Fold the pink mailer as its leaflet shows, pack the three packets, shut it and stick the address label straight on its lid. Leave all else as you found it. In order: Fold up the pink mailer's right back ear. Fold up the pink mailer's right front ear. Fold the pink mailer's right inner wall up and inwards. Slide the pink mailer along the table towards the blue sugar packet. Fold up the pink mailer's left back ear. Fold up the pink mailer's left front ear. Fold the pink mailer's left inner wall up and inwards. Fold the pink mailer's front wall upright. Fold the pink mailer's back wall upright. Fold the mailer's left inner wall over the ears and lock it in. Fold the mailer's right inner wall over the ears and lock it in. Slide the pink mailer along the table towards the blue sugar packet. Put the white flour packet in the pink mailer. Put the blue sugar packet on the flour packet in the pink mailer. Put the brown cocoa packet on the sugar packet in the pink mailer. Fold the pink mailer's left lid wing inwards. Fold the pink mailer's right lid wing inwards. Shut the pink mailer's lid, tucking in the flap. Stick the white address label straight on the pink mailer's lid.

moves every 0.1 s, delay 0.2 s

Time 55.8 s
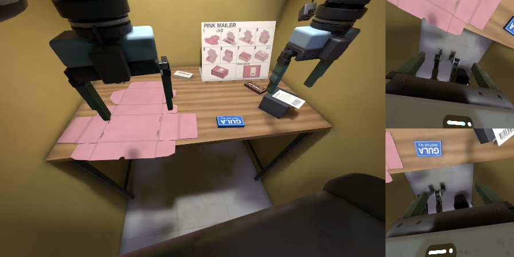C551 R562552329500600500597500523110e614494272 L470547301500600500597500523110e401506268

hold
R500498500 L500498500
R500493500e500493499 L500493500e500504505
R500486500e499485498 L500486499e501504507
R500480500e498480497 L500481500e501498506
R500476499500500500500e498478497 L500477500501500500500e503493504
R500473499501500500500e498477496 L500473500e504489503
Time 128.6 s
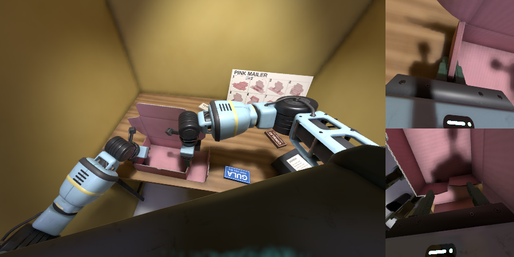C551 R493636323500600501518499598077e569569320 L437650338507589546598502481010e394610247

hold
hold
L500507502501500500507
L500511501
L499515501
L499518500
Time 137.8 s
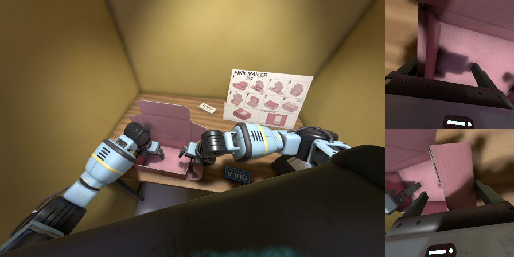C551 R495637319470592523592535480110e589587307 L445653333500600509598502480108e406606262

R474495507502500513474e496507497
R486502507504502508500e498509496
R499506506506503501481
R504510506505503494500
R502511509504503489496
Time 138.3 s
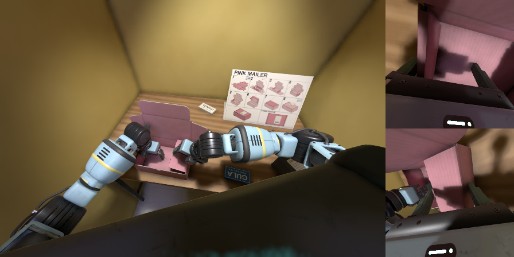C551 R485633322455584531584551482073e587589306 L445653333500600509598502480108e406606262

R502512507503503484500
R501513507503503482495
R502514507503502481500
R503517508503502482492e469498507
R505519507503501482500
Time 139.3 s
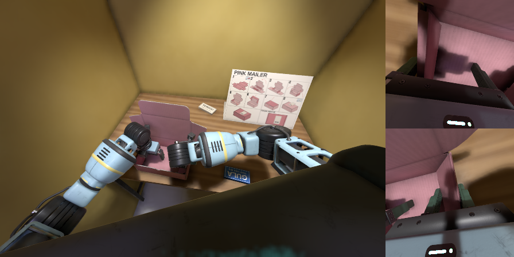C551 R490647327511589544598498479036e561591312 L445653333500600509598502480108e406606262

R505509501501500502490
R505506501500501500478
hold
R503502501500500501500
hold
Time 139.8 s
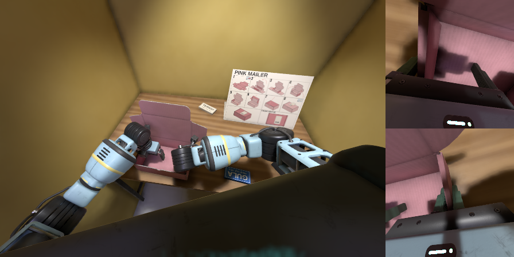C551 R493649327510588546598500479010e564592311 L446653333500600509598502480108e406606262

hold
hold
hold
hold
R501507501500501500507
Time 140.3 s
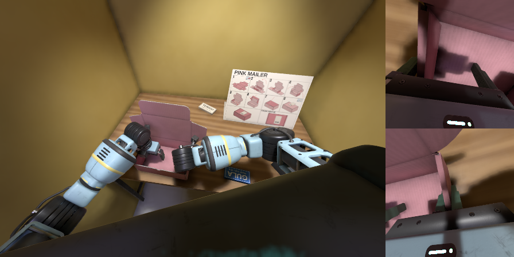C551 R493650327510588546598500480009e565592311 L446653333500600509598502480108e406606262

R500511501e499501499
R500515501
R500517501499500500500
R501519501
R501521501
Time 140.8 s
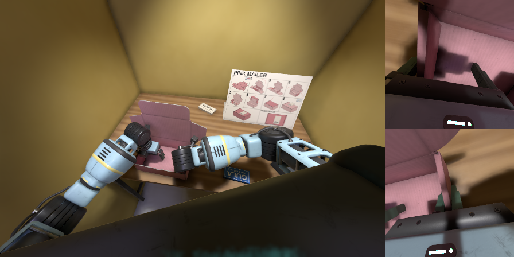C551 R493651328510588547598500479009e564592311 L445653334499600510598503480108e406606262

R501520502
R501518502501500500507
R501517503502500498500
R502517502501500495500
R503516503501500493500
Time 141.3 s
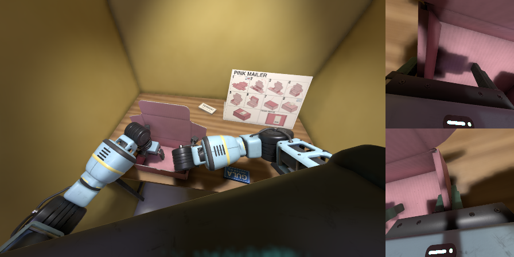C551 R493652327510589544598499479010e564592311 L445653334500600510598502480108e406607262

R503516503501500491500
R504517503501501490500
R504517502501502489500
hold
R504517502501503491507
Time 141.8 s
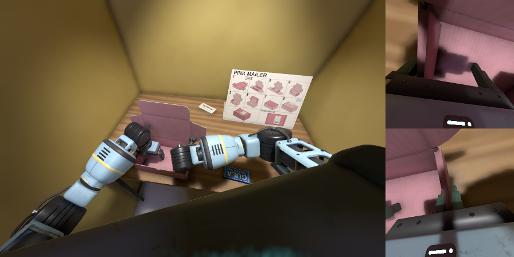C551 R493652327513589543598495482011e562592311 L445653334499600510598503480108e405607262

hold
hold
hold
hold
R503518503502503493512
R503518503502503494513
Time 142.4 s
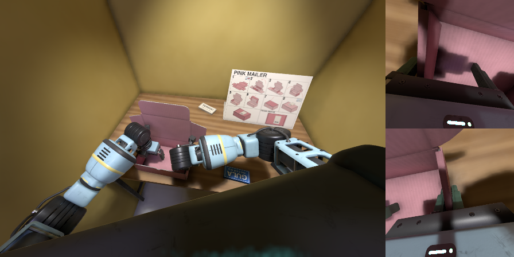C551 R493652327514589543598493482012e561592311 L445653334499600510598503480108e405607262

R502512503503503497500
R502506504504503499500
R501500504505503500500
R501496504504503500500e498497502
R501496503503502500500
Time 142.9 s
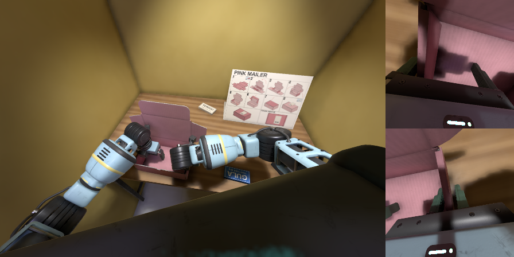C551 R494652327514590542598493482025e562592311 L445653333500600510598502480108e406606262

hold
hold
hold
hold
hold
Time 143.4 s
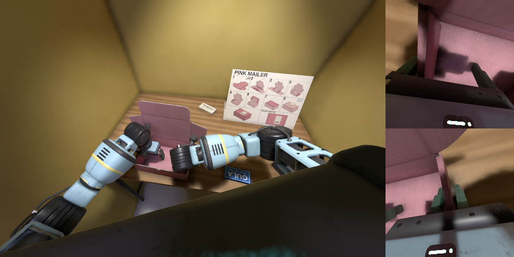C551 R494650327514588545598495479025e562591311 L445653333500600509598502480109e406606262

R500503500
hold
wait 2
R500501500500500502488 L500509498
R500500501500500503475 L499504499
R500499501500500503500 L499499499
